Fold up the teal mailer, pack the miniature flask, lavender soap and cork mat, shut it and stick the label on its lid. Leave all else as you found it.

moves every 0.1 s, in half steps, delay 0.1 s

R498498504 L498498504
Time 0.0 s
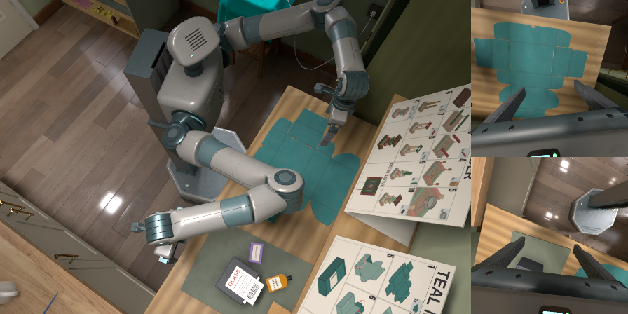C569 R453745271500600500528500596128e532688297 L584737369500600500528500596128e579681453

B496501496
B486505487
B471511475
B458517463
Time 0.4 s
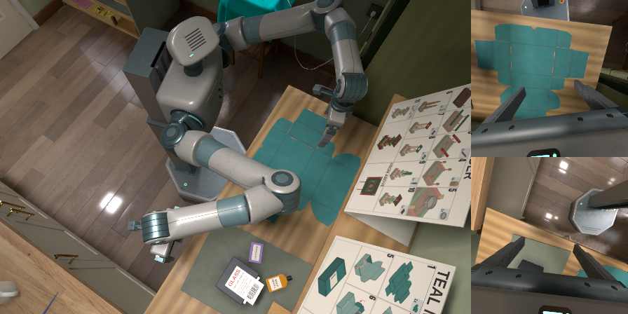C569 R448746273499600501530500595128e528688297 L581737367499600500531500595128e578681452

B448522454
B443524449
R502498502 L502500502 B442524448
B447522451
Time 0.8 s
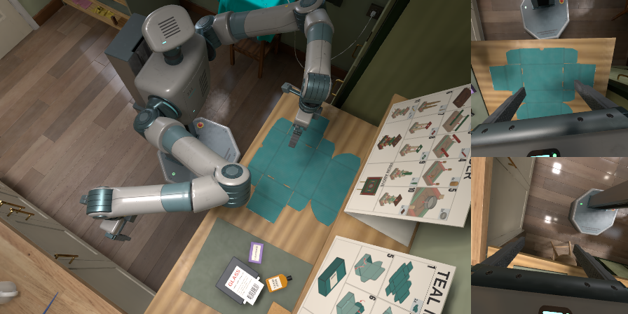C569 R409745290500600500543500590128e496687302 L554736366500600500543500590128e565681451

B455519458
B466514468
B479508481
hold
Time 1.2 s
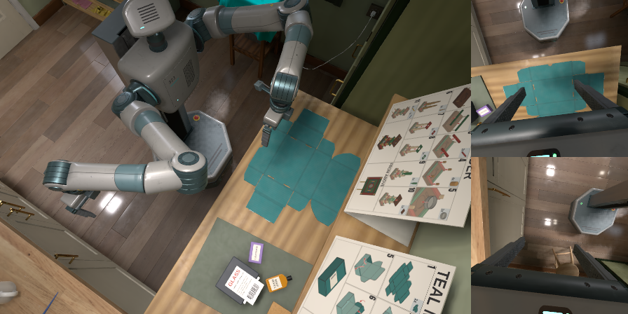C569 R381745307500600500553500585128e467688311 L534736367500600500553500585128e552681449

hold
hold
hold
hold
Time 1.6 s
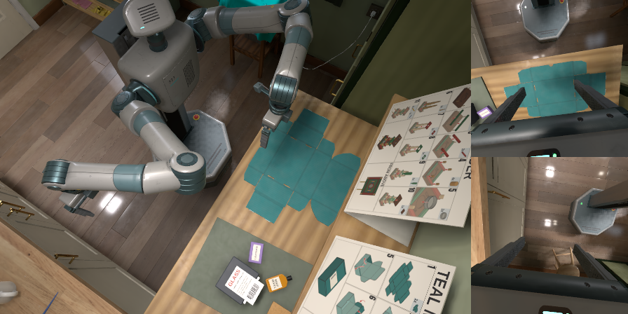C569 R382746307499600501553500585128e464688312 L534737366500600501553500585128e551681449

hold
hold
hold
hold
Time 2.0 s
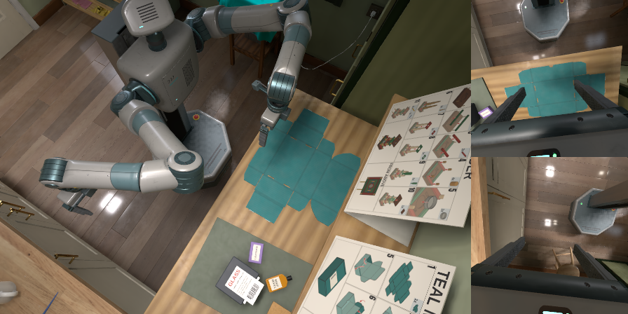C569 R381745308500600500553500585128e464688312 L533736367500600500553500585128e551681449

hold
hold
hold
R500494504 L500494504
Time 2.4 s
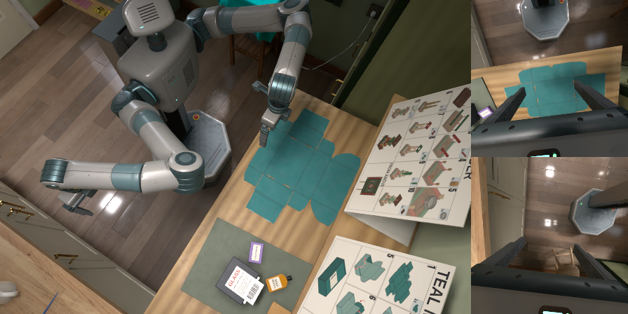C569 R381745308500600500553500585128e464688312 L533737367500600500553500585128e551681449

R500484502e506492503 L500486502e500490496
R500470502e506478503 L500472502e500476496
R500456502e506462501 L500456504e500460496
R498444504e506450503 L498442504e500450496
